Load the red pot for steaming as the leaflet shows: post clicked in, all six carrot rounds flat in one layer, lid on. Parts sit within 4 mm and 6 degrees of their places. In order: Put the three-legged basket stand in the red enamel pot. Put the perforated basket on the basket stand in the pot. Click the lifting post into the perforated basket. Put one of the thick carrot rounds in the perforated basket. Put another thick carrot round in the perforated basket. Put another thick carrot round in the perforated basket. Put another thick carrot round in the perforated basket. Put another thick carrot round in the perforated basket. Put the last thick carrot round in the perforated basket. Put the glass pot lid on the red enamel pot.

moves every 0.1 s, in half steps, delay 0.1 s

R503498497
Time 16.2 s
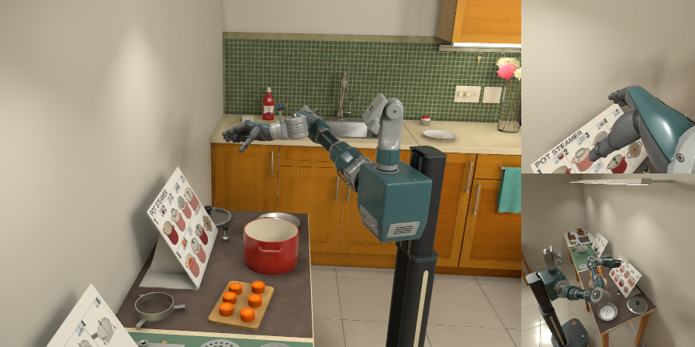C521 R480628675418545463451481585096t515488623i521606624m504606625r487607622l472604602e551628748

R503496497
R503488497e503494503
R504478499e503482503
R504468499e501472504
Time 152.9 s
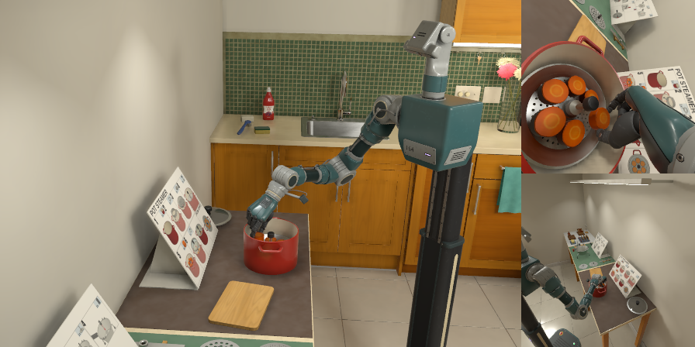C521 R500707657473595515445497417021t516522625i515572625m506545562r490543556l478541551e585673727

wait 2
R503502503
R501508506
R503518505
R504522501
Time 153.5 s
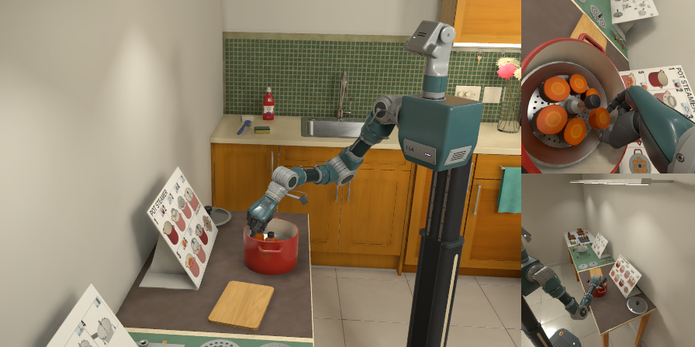C521 R500709658473595515445497417021t516522625i515572625m506545562r490543556l478541551e585673727

R507524496
R507522494
R505516497
R504510499
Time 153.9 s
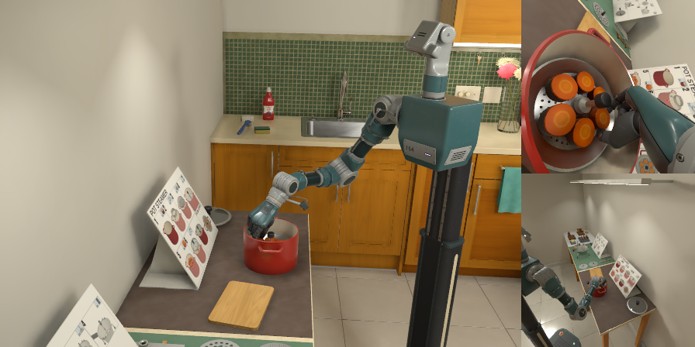C521 R501714657473595515445497417021t516522625i515572625m506545562r490543556l478541551e587674726

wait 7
R504500501
R504498501t500511498
R504498501
R506498500
hold
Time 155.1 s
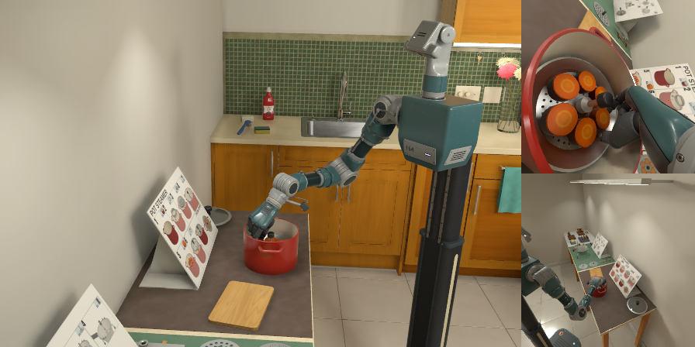C521 R502714657473595515445497417021t515522625i515572625m506545562r490543556l478541551e587674726

R504500499
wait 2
Rt501509498i501491498
Rt500503500i500497500
Rt500499500i500501500
Rt500499500i500501500
Rt500498500i500502500
Rt500498500i500502500
Rt500496500i500504500
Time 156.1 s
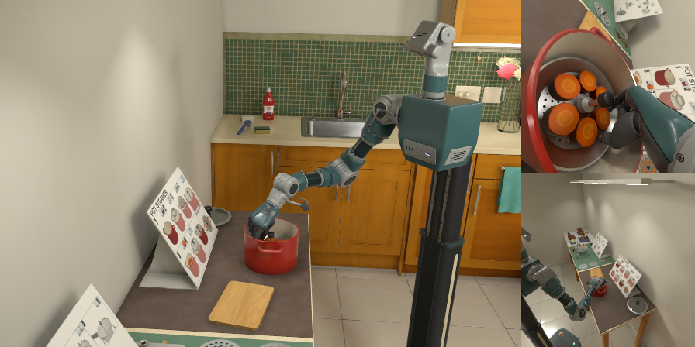C521 R502714657473595515445497417025t515519625i515574626m506545562r490543556l478541551e587674726

Rt500497500m500499502r500499502l500499501
Ri500502500m500499506r500498504
Rm500500507r500499503l501498505
Rm500500506r500499506l501499504
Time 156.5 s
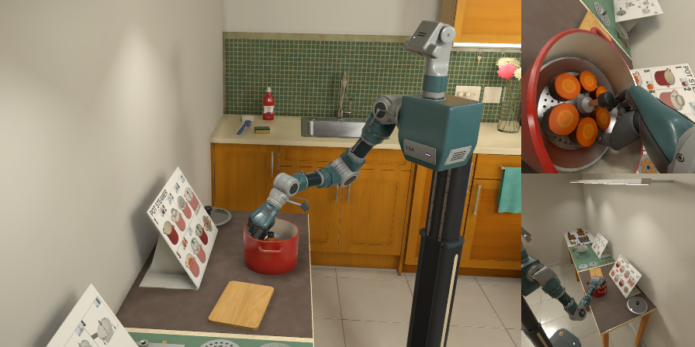C521 R502714657473595515445497417029t515516625i515577626m506544568r490541559l478540553e587674726

R502490500m500500506
R504478499r500499505l500500502
R504458499t500501500r500500502l500500502
R502442500m500500501r500500502
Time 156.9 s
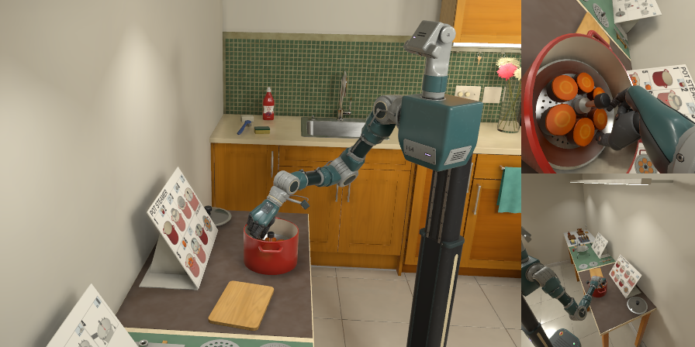C521 R502708657472595515445497417029t515517625i515577626m506544573r490540565l478539557e586673727

R502432500l500500502
R502430501
R500438506
R493452514500504500500l501500501
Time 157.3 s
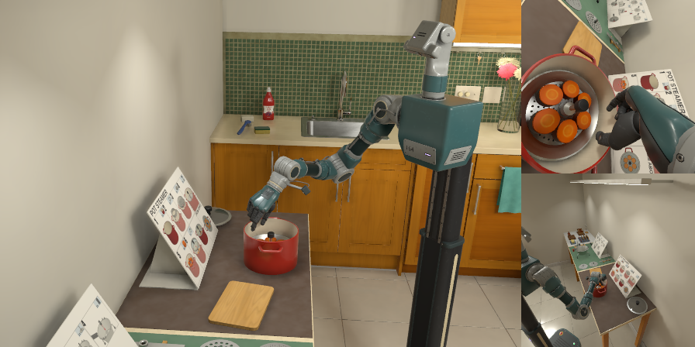C521 R501695658472595515445497417028t515517625i515577626m506544574r490540566l478539559e582670729

R483468529500512500500
R474480542500520500500
R469488547500528498500
R471494547498534499500
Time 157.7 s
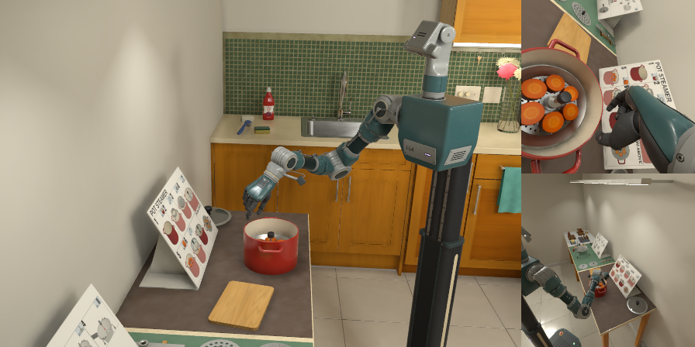C521 R496691666475595518434497425028t515517625i515577626m506544574r490540566l479539559e580668730

R472496544498538499500
R476498541497538497500
R475498539497538495500
R475498539495538495500
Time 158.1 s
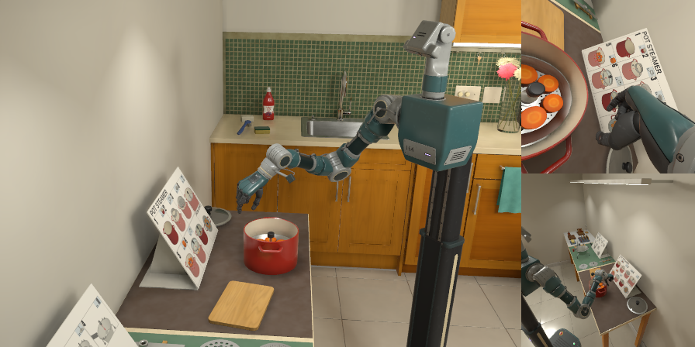C521 R490691677485597521414497450028t515517625i515577626m506544574r490540566l479539559e580670728

R473498540493536498500
R475498539493536498500
R477498539491536496500
R475496539489536497500
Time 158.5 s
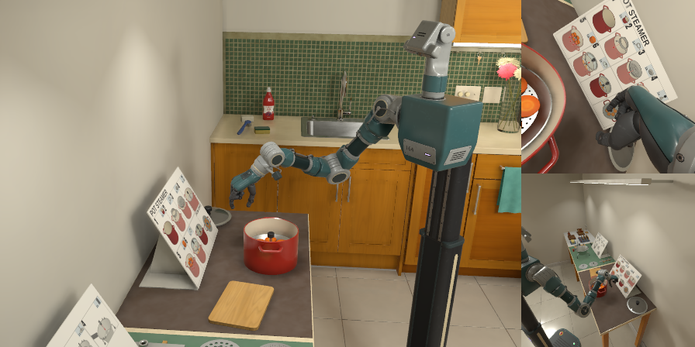C521 R485691684492598518404497472028t515517625i515577626m506544574r490540566l479539559e578671724

R476498541489536497500
R477498541487536497500
R477498539485534500500
R479498538485534500500
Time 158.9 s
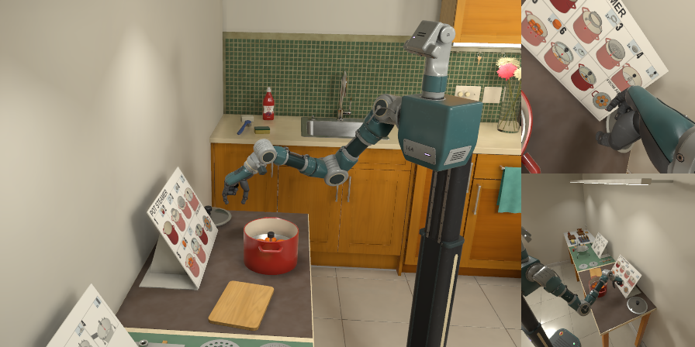C521 R479691694498600507400498501028t515517625i515577626m506544574r490540566l479539559e577671721

R479498540486534502500
R479498540484534502500
R479498538483534504500
R481498538483532504500
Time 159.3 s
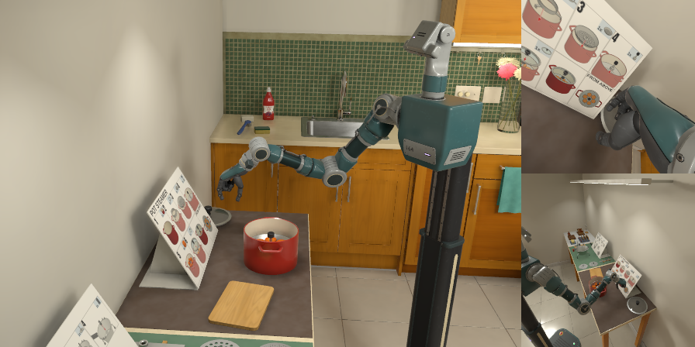C521 R474691701498600496403499524028t515517625i515577626m506544574r490540566l479539559e575671718

R481498538483532506500
R481500538481532507500
R483502537482532509500
R483500537482532511500
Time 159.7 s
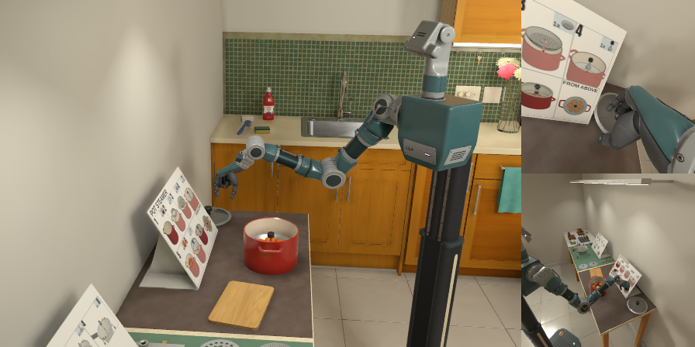C521 R469691709490598484411499546028t515517625i515577626m506544574r490540566l479539559e575672716

R484502535482532511500
R484502535481530513500
R486504533481530515500
R486504533483530515500
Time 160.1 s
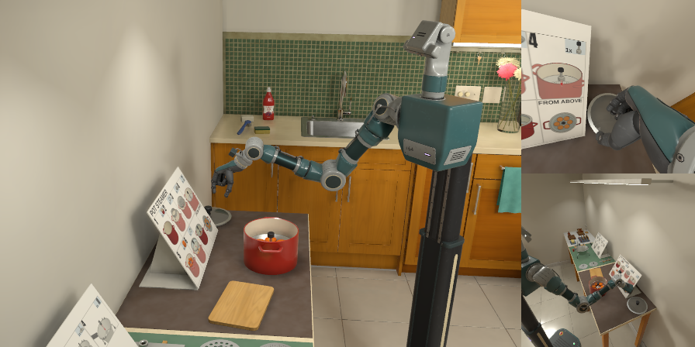C521 R465692717476594474424499565028t515517625i515577626m506544574r490540566l479539559e575673713

R488506532484530517500
R488506532484528519500
R487510530484528519500
R487510530485528520500
